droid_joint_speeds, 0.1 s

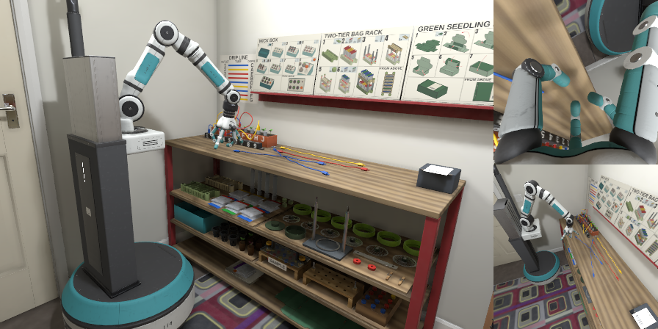R joints 26 22 114 10 53 -132, 475 -152 833, -7 18 -98, -17 97 19, 40, tips 0 -28 133, 112 -36 130, 17 23 133, -17 22 133, -113 -36 129. Torso joints 563. Base. Camera -622 -1312 1173, 71 65 -27, 68 -74 2

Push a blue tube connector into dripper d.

[-0.33, -0.09, -0.31, -0.41, -0.05, -0.04, 0.75, 0.000, 0.000, 0.000, 0.000, 0.000, 0.000, 0.000, 0.000, 0.000, 0.000, 0.000, 0.000, 0.000, 0.000, 0.000, 0.000, 0.000, 0.000, 0.00]
